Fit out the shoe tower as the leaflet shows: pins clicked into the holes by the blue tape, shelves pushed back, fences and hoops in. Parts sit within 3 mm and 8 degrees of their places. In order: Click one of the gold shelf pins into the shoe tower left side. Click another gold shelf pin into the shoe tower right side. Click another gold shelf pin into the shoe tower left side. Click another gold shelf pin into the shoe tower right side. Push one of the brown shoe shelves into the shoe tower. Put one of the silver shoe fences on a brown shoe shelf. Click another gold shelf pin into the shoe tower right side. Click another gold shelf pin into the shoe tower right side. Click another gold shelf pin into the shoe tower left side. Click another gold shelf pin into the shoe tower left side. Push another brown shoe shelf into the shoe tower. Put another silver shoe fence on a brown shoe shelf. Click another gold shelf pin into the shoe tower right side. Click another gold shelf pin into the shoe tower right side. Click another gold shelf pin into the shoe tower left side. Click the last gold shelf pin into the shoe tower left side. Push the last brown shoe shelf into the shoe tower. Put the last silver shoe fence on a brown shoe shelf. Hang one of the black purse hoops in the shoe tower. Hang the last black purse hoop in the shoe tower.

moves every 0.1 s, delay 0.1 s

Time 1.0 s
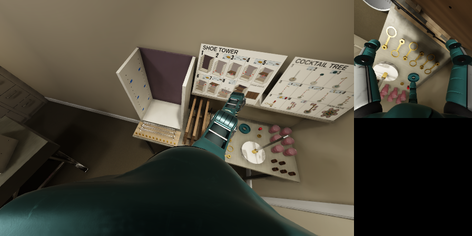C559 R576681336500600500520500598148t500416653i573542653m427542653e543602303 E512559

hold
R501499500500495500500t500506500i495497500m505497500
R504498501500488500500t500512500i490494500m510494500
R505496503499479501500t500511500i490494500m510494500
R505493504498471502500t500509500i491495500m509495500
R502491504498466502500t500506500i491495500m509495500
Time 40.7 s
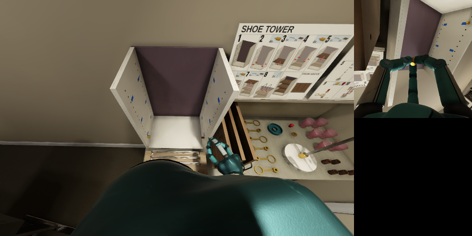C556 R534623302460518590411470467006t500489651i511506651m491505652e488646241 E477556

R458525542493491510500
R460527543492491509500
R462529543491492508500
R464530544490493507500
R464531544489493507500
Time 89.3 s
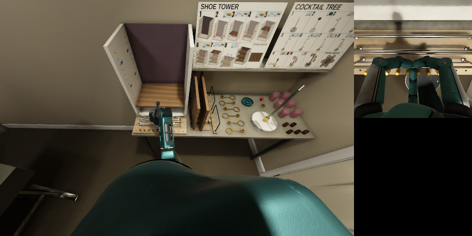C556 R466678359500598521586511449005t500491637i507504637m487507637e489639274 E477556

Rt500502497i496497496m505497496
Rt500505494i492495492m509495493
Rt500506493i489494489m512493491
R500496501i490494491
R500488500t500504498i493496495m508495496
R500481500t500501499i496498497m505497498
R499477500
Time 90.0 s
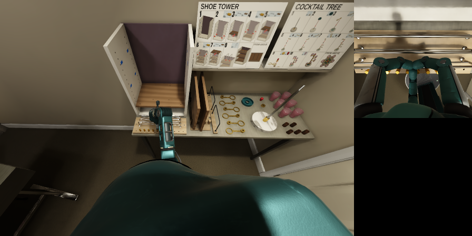C556 R466675359500598521586511449001t500493636i506503636m489507636e488639274 E477556

R499471501
R500461502
R500451507
R501444512
R501445520
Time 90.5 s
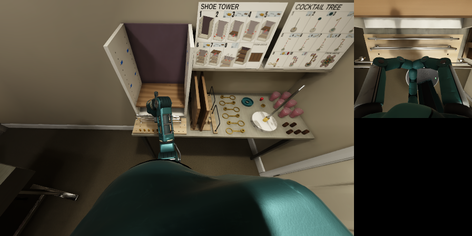C556 R466654361500598521586511450002t500492636i506504636m489507636e488636282 E477556

R501450530
R501457539
R501464544
R502474541
R502486533
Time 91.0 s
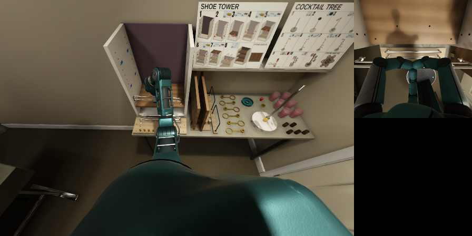C556 R467631380500598521586510449002t500492636i506504636m489507636e487618304 E477556

R501500525
R500514518
R500526512
R500534507
R500533503
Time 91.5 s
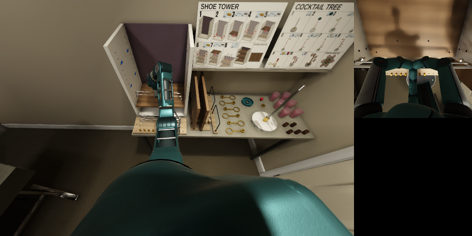C556 R467637391500598521586510449002t500492636i506504636m489507636e487610311 E477556

R500526501
R500514500
R500506499
hold
hold
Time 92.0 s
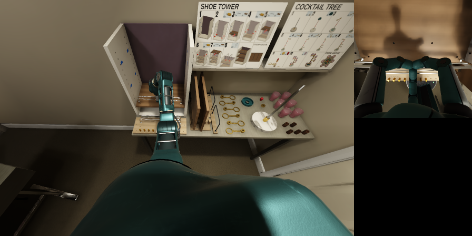C556 R467646391500598521586511449002t500492636i506504636m489507636e487613308 E477556

hold
R499500500501499499500
R499501500502498498500
R499502499502498498500
R499502499
R500503500
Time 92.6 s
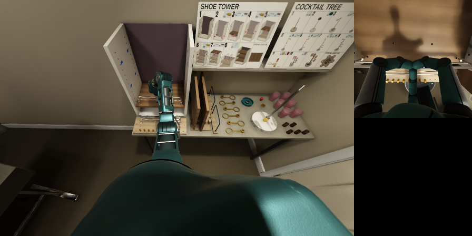C556 R467647391502597523587510451002t500492636i506504636m489507636e487614307 E477556

R500504500
R500505500
R500505500
R500504499
R500504499
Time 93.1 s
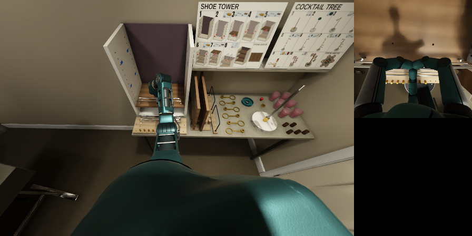C556 R467649391502597523587510452002t500492636i506504636m489507636e487615307 E477556

R500504499
R500505499
R500505499
hold
R500500500
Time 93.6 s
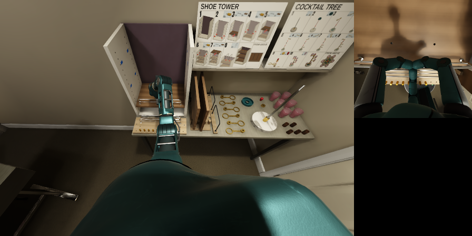C556 R467652391502597523587510452002t500492636i506504636m489507636e487616306 E477556

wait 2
Ri496498497m505497497
Rt500498499i500500498m502499498
Rt500493500i506504499m498501499
Rt500490501i509505500m496502500
Ri509505501m495503501
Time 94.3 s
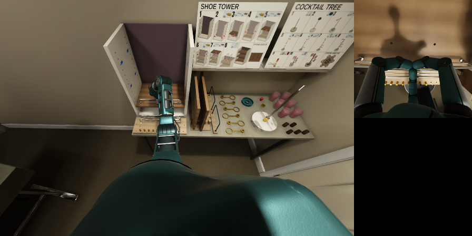C556 R467652391502597523587510452005t500489635i508504636m488507636e487616306 E477556

Rm497502501
hold
Ri501500500
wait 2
R500498500
R500492498
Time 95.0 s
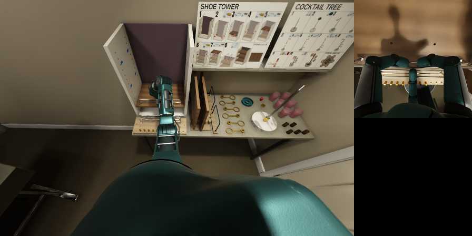C556 R467652391502597523587510452020t500481637i516509637m484509637e487616306 E477556

R500485497
R499481497
R499478497
R500478497
R500483498
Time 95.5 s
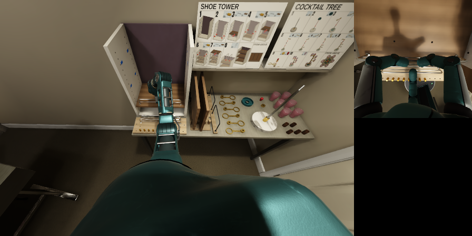C556 R467643390502597524587510452020t500481637i516509637m484509637e486614307 E477556

R500495500
R500504501
R500505501
hold
hold
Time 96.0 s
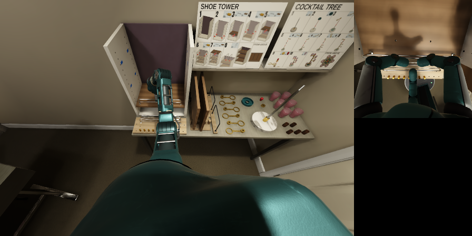C556 R467641390502597523587510452020t500481637i516509637m484509637e486614308 E477556

hold
Rt500496504i503502504m496502504
Rt500481513i517510514m482510514
Rt500459517i538522518m461522518
Rt500445512i548528512m452528512
Rt500456503i540523502m460523502
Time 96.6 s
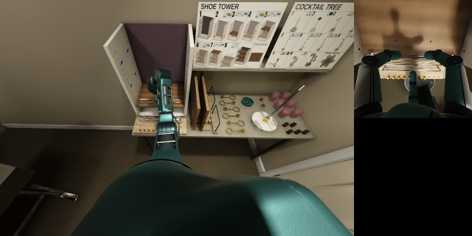C556 R467641390502597523587510452079t500452653i541524654m458524654e486614308 E477556

Rt500474498i523513497
hold
Rt500496499
Rt500501499i500500499m500500499
R499501496502496498500t500512500i495497500m505497500
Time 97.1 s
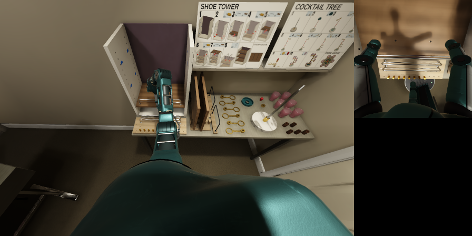C556 R467641390502597523587510452148t500416653i572542653m428542653e486614308 E477556

R498503491504489495500t500514500i490494500m510494500
R497505484508481490500i490494500m510494500
R495506478511474487500t500506499i491495499m509495499
R494508474512470485500t500504500i491495500m509495500
R495510474513469483500t500504500i491495500m510494500
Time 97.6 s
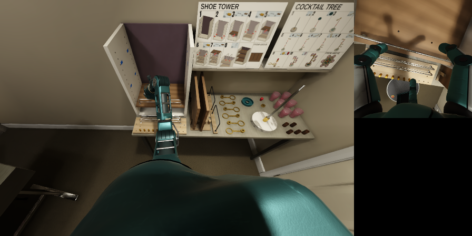C556 R465644382507592538599499483120t500432653i559534653m441534652e485621301 E477556

R496511474513468482500t500505500i490494500m511494500
R496512474512469481500t500507500i490494500m510494500
R495512475512469481500t500508500i490494500m510494500
R495512475512469480500t500508500i490494500m510494500
R495512474512469480500t500508500i490494500m510494500
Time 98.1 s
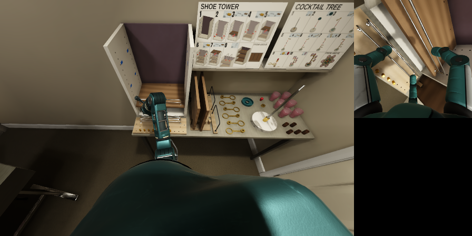C556 R463649369506577564586463536091t500441653i545526653m456526653e485633285 E477556

R495512474512469480500t500508500i490494500m510494500
R495512474511469480500t500508500i489494500m510494500
R495512474511470479500t500511500i489494500m510494500
R495512474510470479500t500512500i489494500m511494500
R496511474510469478500t500512500i489494500m511494500
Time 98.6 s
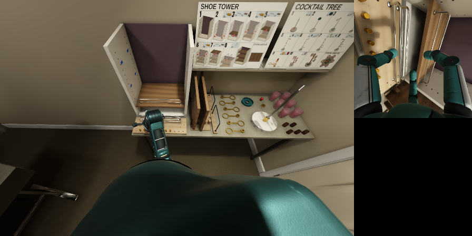C556 R460656355491561579535428560058t500455653i529517653m471517653e486642267 E477556

R496511474509469478500t500513500i489493500m511494500
R496510473507469478500t500513500i495497500m507496500
R496510473506469477500t500513500i494497500m505497500
R496509473506469477500t500513500m504498500
R495509472505469477500t500503499i493496498m506497498
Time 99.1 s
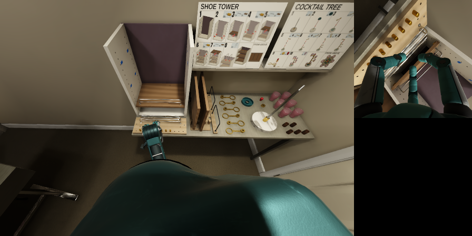C556 R457661340469558575468419549027t500475653i518510653m482510653e489645252 E477556

R496508472504469477500t500501500i498499500m501499500
R496508472503469477500t500502500
R497508473503469477500t500504500i501501500
R497508473502469478500
R496508473502469478500
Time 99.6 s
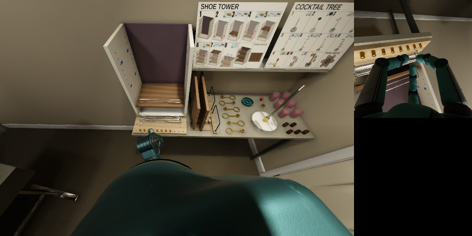C556 R455666324457570557419443509019t500481653i515509653m485509653e492646242 E477556

R496507473502468478500
R497507472501468478500
R497507473501468478500
R497507473501468478500
R497507474500469479500
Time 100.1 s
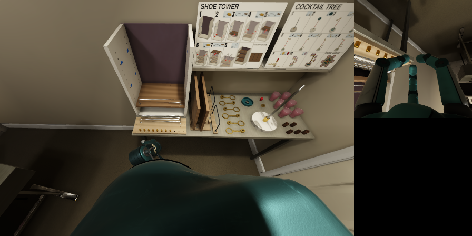C556 R453670309463586534413480455019t500482652i515509652m485509653e497646236 E477556

R497507475500469480500
R498505480500475484500
R499503486500482488500
R499502492499489493500
hold
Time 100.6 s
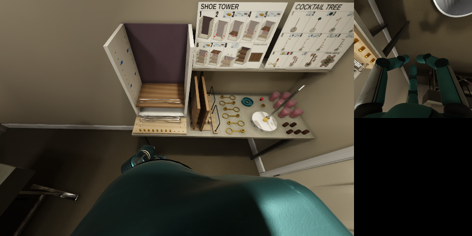C556 R453673298478595521439503421019t500482652i515509652m485509653e501645234 E477556

hold
hold
B502500500
B510500500
B522500500
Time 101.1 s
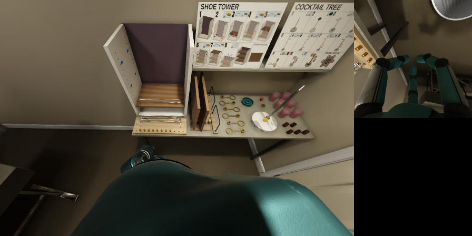C556 R453673298479596520441503420019t500482652i515509652m485509653e501645234 E477556

R499501502500500500500 B536500500
B548500500
B556500499
B560500499
B561500499
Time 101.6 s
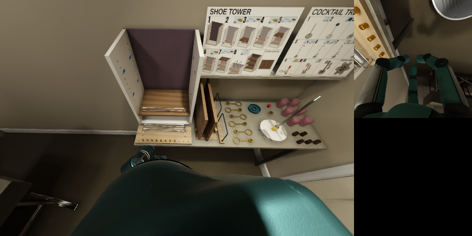C556 R453673297478596520441503420019t500482652i515509652m485509653e503645231 E477556

B558500500
B553500500
B543500500
B531500499
B517500500
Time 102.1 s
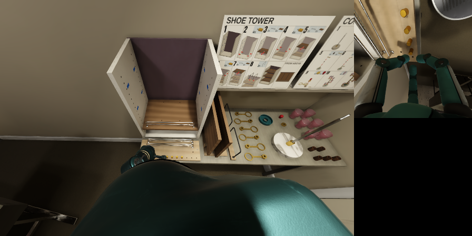C556 R453673297479596519441503420019t500482652i515509652m485509653e503645231 E477556

hold
hold
hold
hold
hold
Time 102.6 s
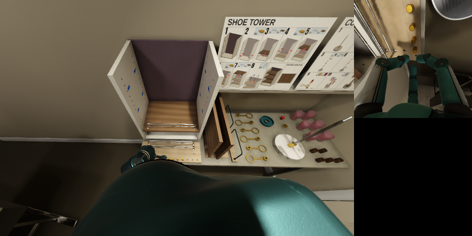C556 R453673298478596520441503420019t500482652i515509652m485509653e501645235 E477556

hold
hold
hold
R500507500
R500516500
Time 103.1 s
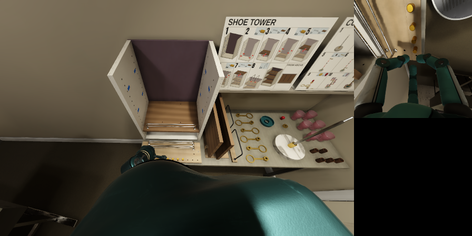C556 R453673298478596520441503420019t500482652i515509652m484509653e501645234 E477556

R500520500
R500519500
R500516500
R500513500
R500508500
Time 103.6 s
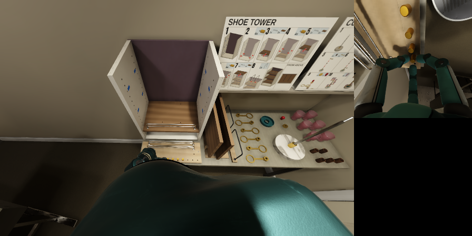C556 R453683297479596520441503420019t500482652i515509652m484509653e504645232 E477556

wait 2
Rt500503500i499499501m503498500
Rt500505500i497498501m505497500
Rt500505500
Rt500505500i496498500m505497499
Rt500501500i495497500m501499500
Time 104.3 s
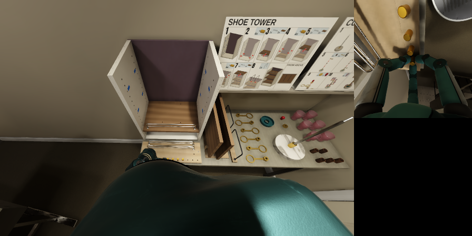C556 R453684297479596520441503420011t500486653i512507653m488507653e504645232 E477556

Rt500501499i499499499m502499499
Rt500507496i492495495m510494494
Rt500514493i485491490m518490489
R500499500m516491490
R500492500t500512494
